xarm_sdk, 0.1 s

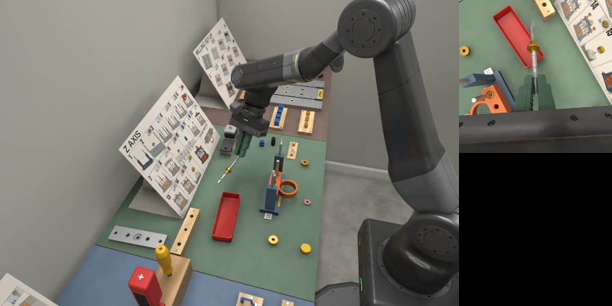R 551 -205 171, 18 41 -89, 91 -41 0, 7. Base. Camera 382 483 811, 21 -71 -67, -96 -27 -2
arm.set_servo_cartesian([550.9, -204.9, 171.4, -179.8, -26.7, 65.7])
arm.set_gripper_position(53)
base.move(0.0, 0.0, 0.0)

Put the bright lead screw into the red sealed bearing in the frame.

arm.set_servo_cartesian([505.2, -203.5, 231.2, -179.3, -9.5, 53.7])
arm.set_gripper_position(4)
base.move(0.1, 0.3, 0.0)
